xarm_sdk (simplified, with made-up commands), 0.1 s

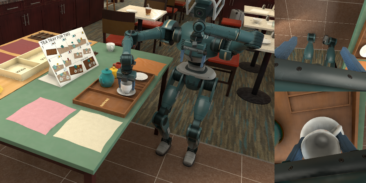R 546 -249 45, -24 -6 -97, -26 97 0, 73. L 408 84 259, 0 0 -100, 0 -100 0, 110. Base. Camera 1760 441 810, -78 -39 -49, -49 87 8
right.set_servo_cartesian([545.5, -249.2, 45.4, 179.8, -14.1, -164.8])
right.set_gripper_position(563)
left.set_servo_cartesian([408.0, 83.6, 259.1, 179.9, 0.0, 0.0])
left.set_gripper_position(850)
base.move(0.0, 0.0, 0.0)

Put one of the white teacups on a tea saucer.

right.set_servo_cartesian([545.5, -249.2, 42.8, 179.8, -14.1, -164.8])
right.set_gripper_position(525)
left.set_servo_cartesian([407.9, 83.7, 259.1, 179.9, 0.0, 0.0])
base.move(-0.1, -0.1, 0.0)
